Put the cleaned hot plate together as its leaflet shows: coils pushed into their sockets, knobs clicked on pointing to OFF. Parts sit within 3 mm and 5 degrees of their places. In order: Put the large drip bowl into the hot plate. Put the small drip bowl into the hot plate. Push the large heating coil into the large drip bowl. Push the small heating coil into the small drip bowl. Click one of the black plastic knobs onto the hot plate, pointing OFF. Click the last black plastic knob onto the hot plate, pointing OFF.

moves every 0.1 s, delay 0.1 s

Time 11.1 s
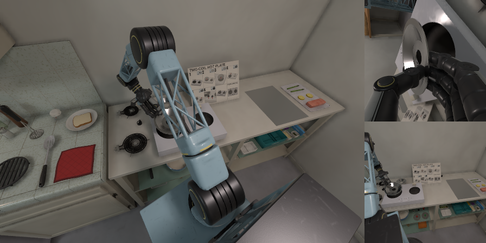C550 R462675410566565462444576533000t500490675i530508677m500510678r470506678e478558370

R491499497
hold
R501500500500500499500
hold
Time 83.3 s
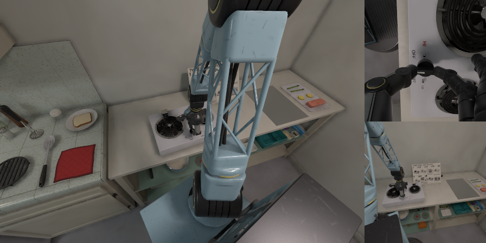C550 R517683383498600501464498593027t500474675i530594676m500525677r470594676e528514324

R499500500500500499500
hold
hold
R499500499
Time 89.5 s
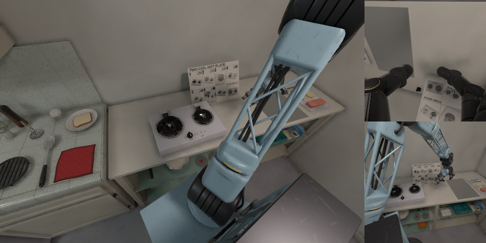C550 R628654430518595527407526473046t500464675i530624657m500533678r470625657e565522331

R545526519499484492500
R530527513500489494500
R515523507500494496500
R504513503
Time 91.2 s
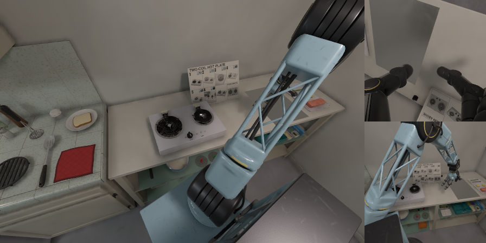C550 R648667439522593528420534450046t500464675i530624657m500533678r470625657e582535341

R499513520507523511500
R498512528509532514500
R498510533510538514500
R497509536510541513500
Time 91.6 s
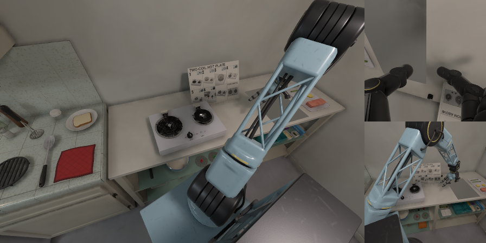C550 R648672445519593531407527475046t500464675i530624657m500533678r470625657e583540347

R497507537509542513500
R498507537509542513500e477521539
R498507536510542513500
R497507537510542514500
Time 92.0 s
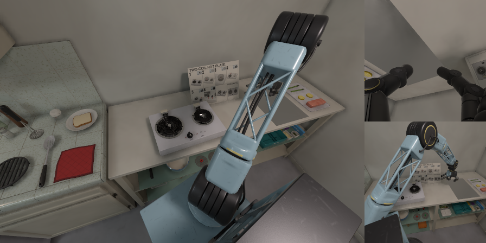C550 R647676462519593532410504543046t500464675i530624657m500533678r470625657e576548362

R498506536510542515500
R498507537511542515500
R498507536511541515500
R498507535511540515500
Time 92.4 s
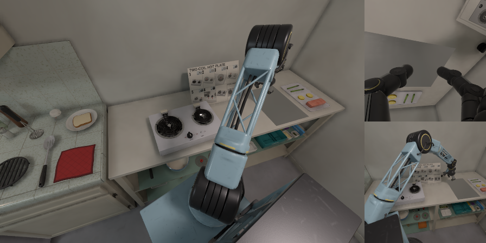C550 R646678476519593532447482583046t500464675i530624657m500533678r470625657e570559376

R499507535512540519500
R499509535514539524500
R501510534516538531500
R502512533518536537500
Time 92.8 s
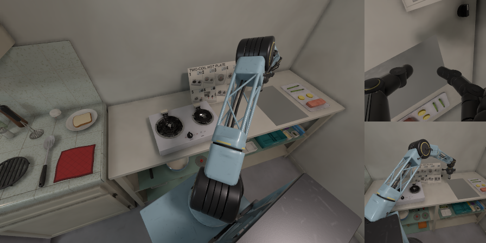C550 R645682493513592537518461590046t500464675i530624657m500533678r470625657e569571384

R503514531518531541500
R503517528518526544500
R503520522516519541500
R503522517513513534500
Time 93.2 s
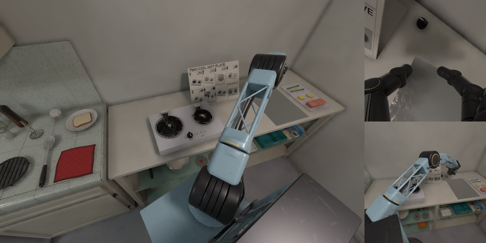C550 R644688507486581557576472559046t500464675i530624657m500533678r470625657e588587384

R496520519509507521500
R490517523506503510500
R484514527
R483513527
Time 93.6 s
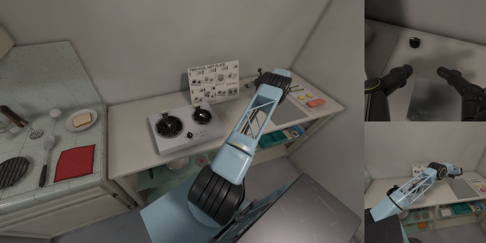C550 R641696516469566568588494546046t500464675i530624657m500533678r470625657e599606383

R483510525
R484508521
R486505517
R487504515
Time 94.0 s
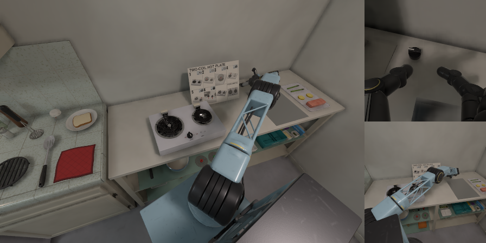C550 R634701526468565569588494546046t500464675i530624657m500533678r470625657e596618387

R492502509
hold
R500499500
hold
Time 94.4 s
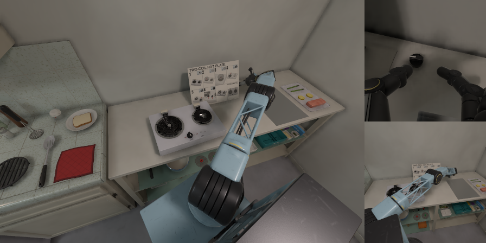C550 R631702530469565569589494546046t500464675i530624657m500533678r470625657e594622389

R499500501
R494501505500501500500
R488503510500502500500
R483504513500502500500
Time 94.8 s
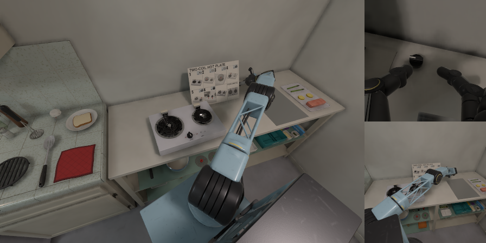C550 R630702531469565569589494546046t500464675i530624657m500533678r470625657e593623390

R484505513499502500500
R487507510
R488511507500501500500
R493512504
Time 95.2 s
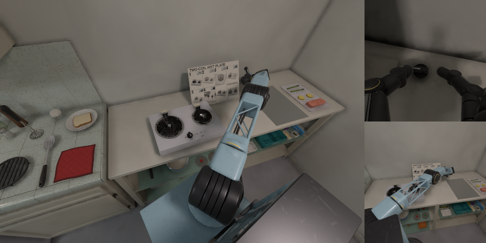C550 R624705536471566569590494543046t500464675i530624657m500533678r470625657e589625392

R498511502
R500507500
hold
hold
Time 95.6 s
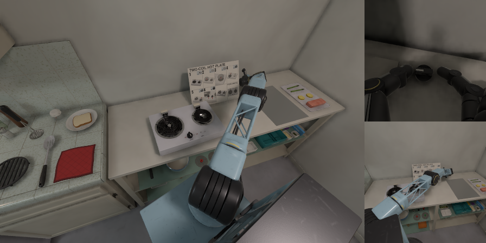C550 R622709538471566570590494543046t500464675i530624657m500533678r470625657e588629393

hold
R500501500
hold
hold
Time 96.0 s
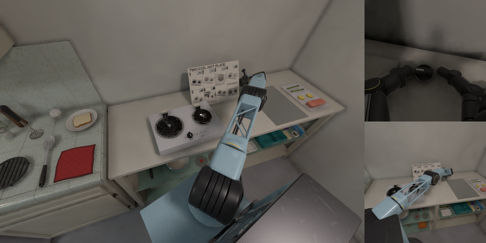C550 R622709537471566570590494543046t500464675i530624657m500533678r470625657e588629393

R500501500
Rt500502500m500498500
R500501500t500506500m500494500
Rt500509500m500491500
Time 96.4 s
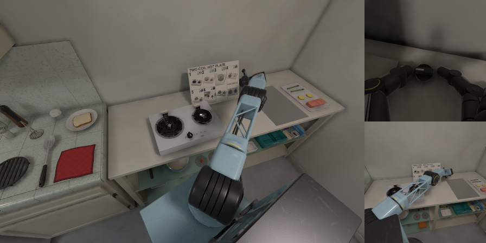C550 R622710537471566570590494543046t500464675i530624657m500533678r470625657e588629393

Rt500511500m500489500
Rt500505499i500499501m500493498r500499501
Rt500512496i500495504m500481493r500496503
Rt500519492i500493506m500469486r500493506
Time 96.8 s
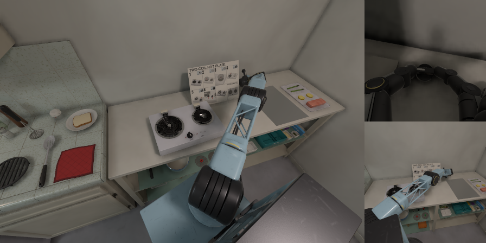C550 R622710538471566570590494543031t500472676i530624657m500526678r470625657e588629393

Rt500522491i500492506m500467485r500492506
R501497499t500523491i500492506m500467485r500492506
R504490497t500522492i500492506r500492506
R508485494i500492505r500492505
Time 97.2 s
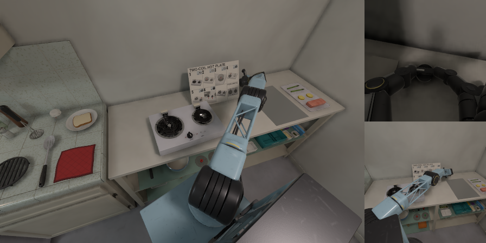C550 R622710537471566570590494543028t500473675i530615664m500524677r470616664e588629393

R514485490i500492505r500492505
R517488488i500492505r500492505e504487496
R516491488i500492505r500492505e505490496
R511493492i500492505r500492505
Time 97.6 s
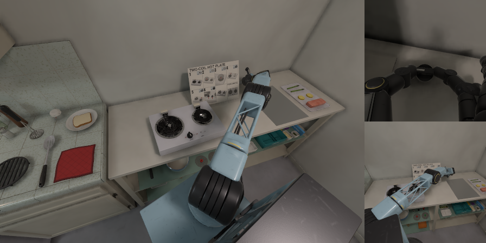C550 R626704535471565570590494543028t500473675i530607670m500524677r470607670e590623391

R506496495
hold
R500500500
hold
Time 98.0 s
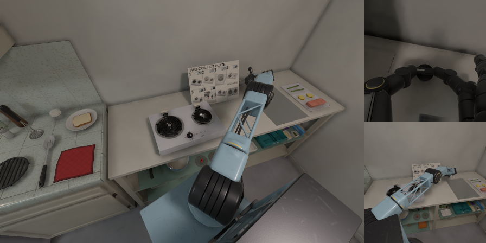C550 R630702532471565570590494543028t500473675i530599675m500524677r470599675e592621390

hold
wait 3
R500500499
hold
hold
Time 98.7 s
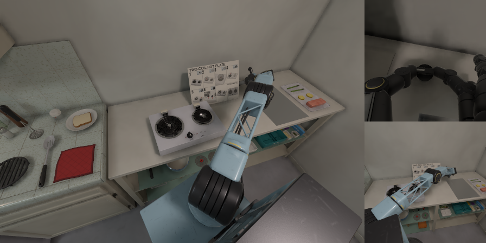C550 R630702532471566570590494543028t500473675i530598675m500524677r470598675e592621390

R500499500
R501499499
R507496492
R515493483500500499500
R520489474
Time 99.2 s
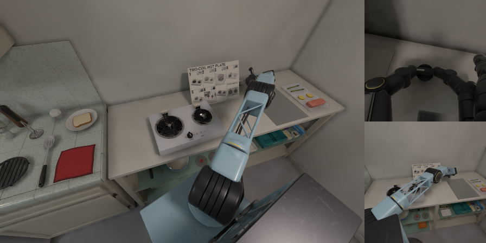C550 R632702530471566570590494543028t500473675i530598675m500524677r470598675e593620389

R519488468
R518487458500499500500
R517486450500497500500
R508487442500494499500
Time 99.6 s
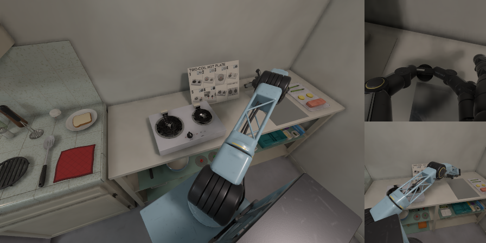C550 R640698517472565570590493543027t500473675i530598675m500524677r470598675e598604383

R497491439499490498500e509452472
R486492437500487497500e505455475
R482493437500486497500e505459473
R478496438500486498500e505464473
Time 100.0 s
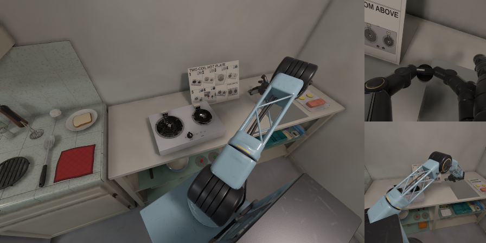C550 R639693489465565567583489554027t500473675i530598675m500524677r470598675e603583371

R476498439500485498500
R471502442500486499500
R466505444500488500500
R462509447499489500500
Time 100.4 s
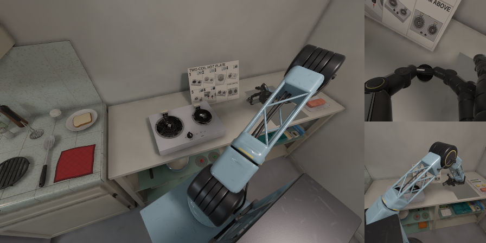C550 R628693463456565561572485568027t500473675i530598675m500524677r470598675e605568359

R459512450499489500500
R457513452499490501500
R458514452499491501500
R462513458499492501500e497490493
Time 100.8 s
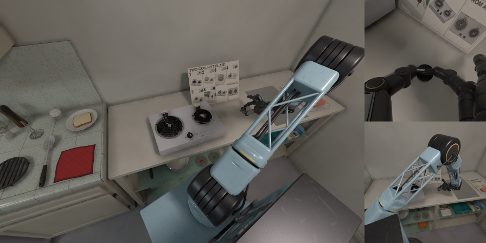C550 R612697442448566555562484577027t500473675i530598675m500524677r470598675e604559351

R468514466499493501500
R481519479499495501500
R492523490
R498521498
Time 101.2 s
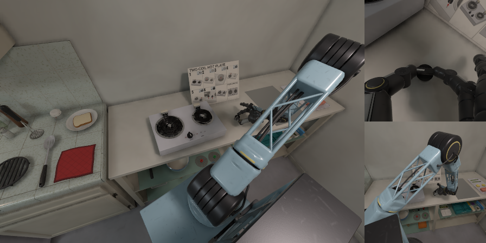C550 R601704429444565551556485581027t500473675i530598675m500524677r470598675e605557348

R499516500
R500508500
hold
hold
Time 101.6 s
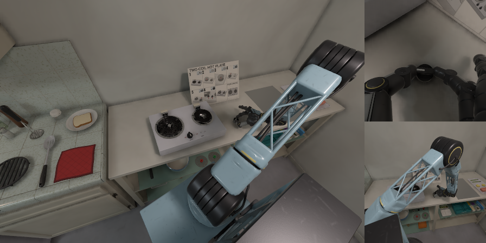C550 R600709429443565550556485582027t500474675i530598675m500524677r470598675e608562350

R500501500t500517494m500473489
Rt500507498m500489497
R501500500t500499500m500500501
R501499500m500501500
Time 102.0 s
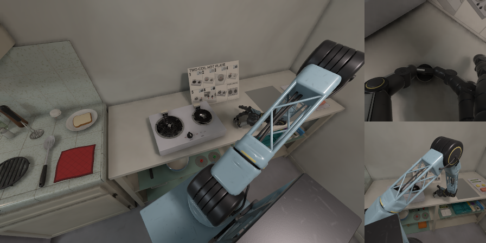C550 R600709429443565550556486582029t500473675i530598675m500525677r470598675e608562350

R500493500t500499500
R499486500m500500499
R499483500t500498500m500501499
R500485500t500494500i500508496m500505500r500507496
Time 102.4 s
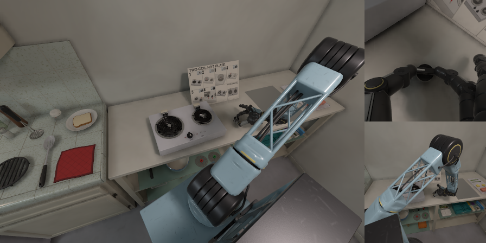C550 R600705429443565550556486582032t500471675i530598675m500527677r470598675e606560349

R500491500t500492500i500515491m500507500r500515491
Rt500494501i500514491r500515490
Ri500516488m500503501r500514490
Ri500513490r500512491
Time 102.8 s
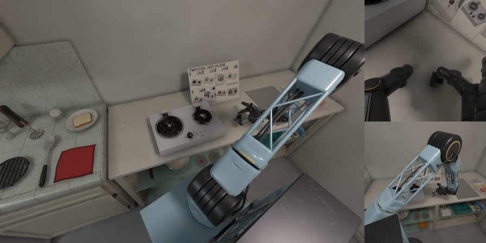C550 R600702429443565550556485582045t500465675i530612667m500533677r470612667e605557348

Ri500510492r500510492
Ri500505495r500507494
hold
Ri500502498r500504496
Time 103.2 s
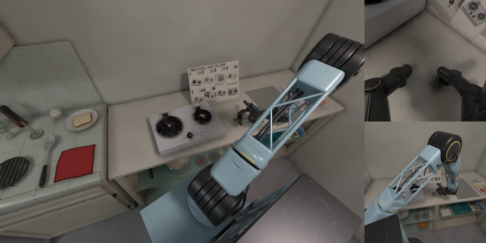C550 R600702429443565550556486582047t500464676i530622659m500534678r470621660e605557348

Ri500503497
Ri500503497
R500496500501499499500i500505496r500505496
R501485501501498497500
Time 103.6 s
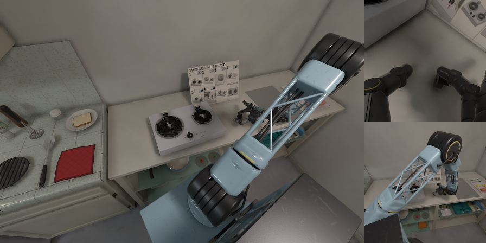C550 R600702429443565550556485582047t500464676i530620661m500534678r470621660e605557348

R503477503500494493500t500503500i500505495m500497500r500503497
R507478508499485484500t500505500i500503497m500495500
R511484514498476476500t500505500m500495500
R514490518496467471500t500505500m500495500
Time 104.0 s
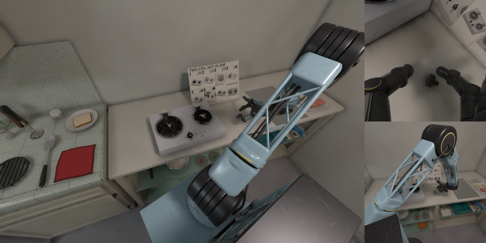C550 R603695431448574542540477589041t500467676i530621660m500531678r470625657e598551348

R516494520494462470500t500505500m500495500
R517498522492458472500t500505500m500495500
R516502521490457476500t500505500m500495500
R514506518489461481500t500505500m500495500
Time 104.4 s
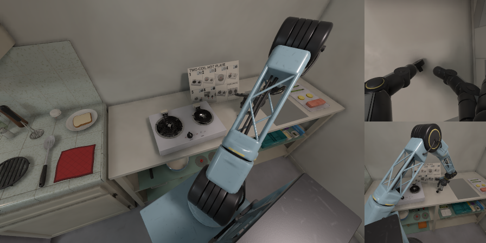C550 R610693439466593511477480595030t500472676i530621660m500525678r470625656e583550360

R512509515490468486500t500505500m500495500
R508513510492477491500t500505500m500495500
R505514506494485495500t500505500m500495500
R502509502497493497500t500505500m500495500
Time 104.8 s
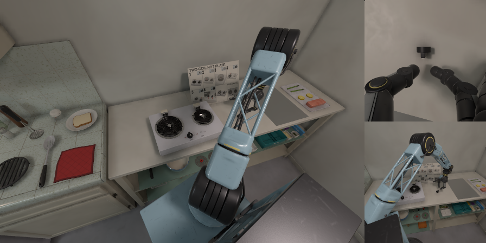C550 R615697443482598489438498578018t500478676i530621660m500519678r470625656e576559373

Rt500505500m500495500
Rt500505500m500495500
Rt500505500m500495500
Rt500505500m500495500
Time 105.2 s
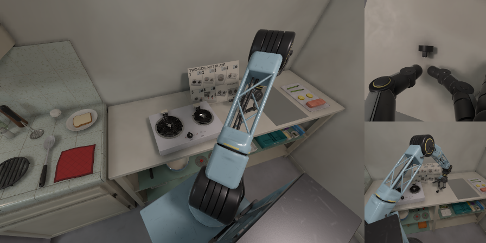C550 R615698444485598487435500576009t500482676i530621660m500514678r470625656e575562376

Rt500505500m500495500
R500507500t500505500m500495500
R500518500t500502500m500499500
R500525499t500506497i500502498m500489495r500497503e501514509
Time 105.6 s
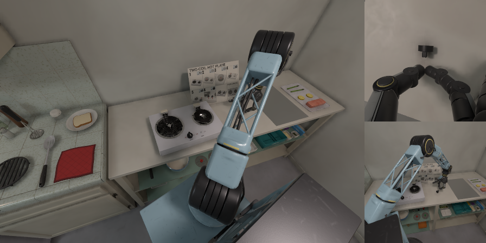C550 R616700444485598487435500576000t500488676i530621660m500509679r470625656e575562376

R499524498t500508496i500495504m500487494r500493506
R496516496t500509497i500491507m500486494r500493506
R493506493t500503499i500490507m500495498r500492506
R491497492t500502499i500498502m500496498r500492506
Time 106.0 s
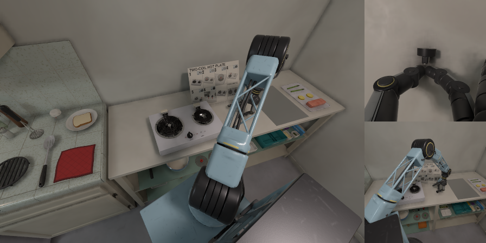C550 R614709442484598486435500576000t500489676i530612667m500507678r470619662e575567379

R490491492i500504497m500496498r500492506
R491491493t500502499i500508494r500493505
R492490493t500511495i500508494m500483492r500497502
R492491493t500519490i500505496m500471483r500497501
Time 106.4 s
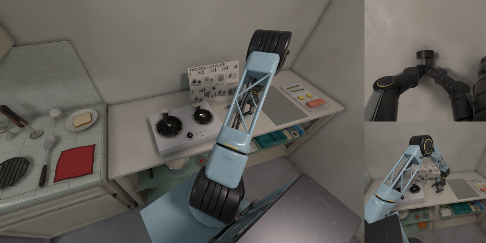C550 R611706440485598487435500576000t500488676i530609669m500508678r470611668e573562377

R492489494t500522488i500502498m500466479r500495503
R495485496t500522488i500499500r500492504
R498481498t500522489i500499500r500492505
R499483499r500492504
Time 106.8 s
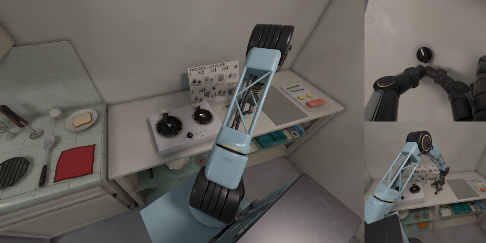C550 R608700437485598487435500576000t500490675i530606671m500507677r470604672e571557374

Rt500518491i500501499m500471483r500491504
Rt500512494i500499501m500479489r500491504
R500500500t500506497i500497501m500488494r500491504
Rt500499499m500497499r500491503
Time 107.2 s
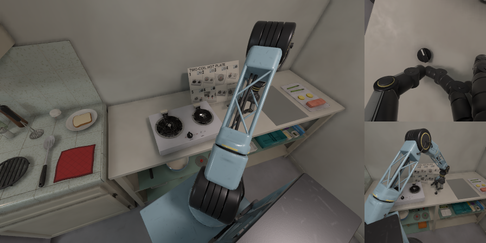C550 R608697437485598487435500576000t500490675i530601675m500507677r470594677e570555372

R499498498502497499500t500498499i500506496m500499499r500501500
R497498496506493497500i500505497m500499499r500510496
R494497493510488494500t500498500i500506496m500501500r500514494
R491497490513483491500t500493501i500511493m500509501r500517491
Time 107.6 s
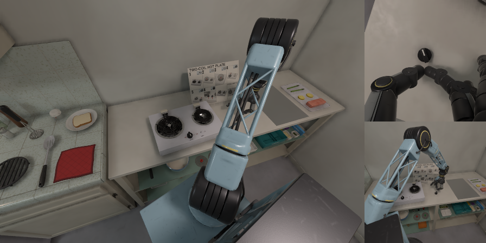C550 R607697436488599491430498572000t500487674i530604672m500508677r470595676e569552370

R490497490514481489500t500487501i500518487m500516501r500520488
R491498490513481488500t500488501i500518486m500516501r500519487
R492499492511484490500m500510500r500515488
R494500494508488492500t500497500i500505496m500504500r500510492
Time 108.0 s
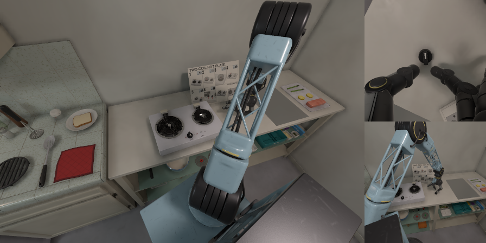C550 R604696433503600509413498550023t500476676i530620661m500522678r470617663e565541361

R497499496505493495500i500505496m500501500
R498500498m500499500
Rt500501500i500502498
R500500500
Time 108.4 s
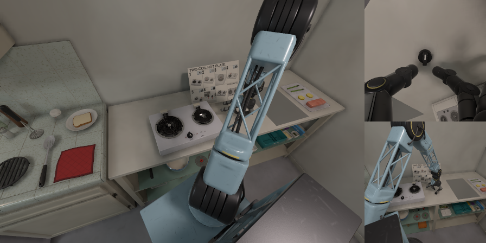C550 R603696431507598516409500542026t500474676i530623658m500524678r470625657e563537357

Ri500502498m500499500
R500506501t500501500m500499500
R501516502
R502521502
